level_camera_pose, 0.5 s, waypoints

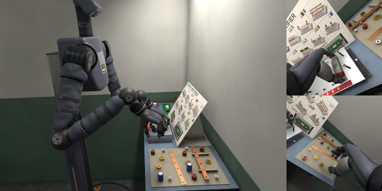R 31 445 759, 0 100 0, 100 0 7, 33, tips 15 23 125, 24 71 125, 6 70 125, -10 40 66, -21 39 59. L 74 555 1047, 1 100 3, -100 1 0, 82, tips 15 1 125, 23 -96 127, 6 -96 125, -10 -43 56, -22 -41 51. Base. Camera 1475, -1 32 95, 100 4 0
R508611440500600500600500507033t500500500i500500500m500500500r500500500l500500500 L519639512501600503400501500082t500500500i500500500m500500500r500500500l500500500 B500500500

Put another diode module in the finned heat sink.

Rt500499499l500500501 L516633522500600501403501476093t500506499i500494498m500493500r500503505l500501503
